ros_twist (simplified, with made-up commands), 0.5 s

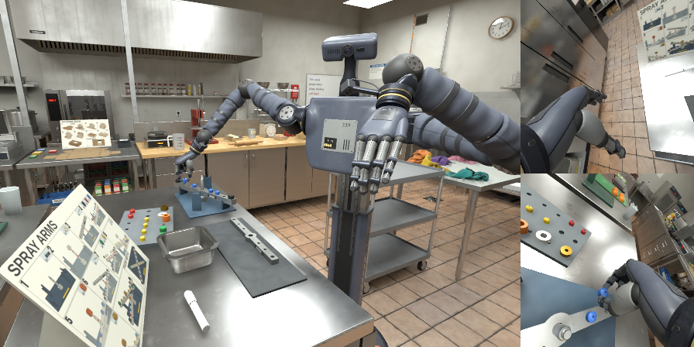R 272 -689 1015, 0 0 -100, 77 -64 0, 6, tips 16 31 124, 16 60 125, 7 45 63, -10 43 56, -22 42 51. L 563 237 1246, 0 0 -100, -100 0 0, 96, tips 15 12 123, 21 -106 124, 4 -106 125, -13 -107 122, -28 -104 102. Base. Camera 1100 383 1392, -77 -58 -26, -60 80 1

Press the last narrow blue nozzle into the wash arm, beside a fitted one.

right_twist: {linear: {x: -0.079, y: -0.038, z: 0.001}, angular: {x: 0.00, y: 0.01, z: -0.03}}
right_gripper: {position: 0.000}
right_thumb: {thumb_x: 0.000, thumb_y: 0.000, thumb_z: 0.000}
right_index: {index_x: 0.000, index_y: 0.000, index_z: 0.000}
right_middle: {middle_x: 0.000, middle_y: 0.000, middle_z: 0.000}
right_ring: {ring_x: 0.000, ring_y: 0.000, ring_z: 0.000}
right_little: {little_x: 0.000, little_y: 0.000, little_z: 0.000}
left_twist: {linear: {x: 0.000, y: 0.000, z: 0.000}, angular: {x: 0.00, y: 0.00, z: 0.00}}
left_gripper: {position: 0.096}
left_thumb: {thumb_x: 0.000, thumb_y: 0.000, thumb_z: 0.000}
left_index: {index_x: 0.000, index_y: 0.000, index_z: 0.000}
left_middle: {middle_x: 0.000, middle_y: 0.000, middle_z: 0.000}
left_ring: {ring_x: 0.000, ring_y: 0.000, ring_z: 0.000}
left_little: {little_x: 0.000, little_y: 0.000, little_z: 0.000}
cmd_vel: {linear: {x: 0.000, y: 0.000}, angular: {z: 0.000}}
